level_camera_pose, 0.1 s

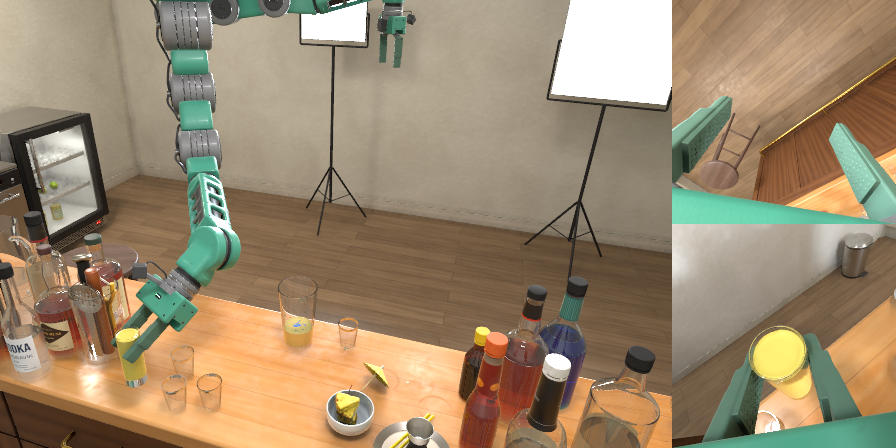R -363 593 681, -59 56 -59, -70 0 71, 39. L 182 227 1702, 0 100 0, 32 0 -95, 104. Base. Camera 727, 1 44 90, 100 -2 0
R409648420441556441430500571039 L546557676500600500532500405104 B500500500

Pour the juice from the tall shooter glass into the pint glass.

R414636424442556440428500570000
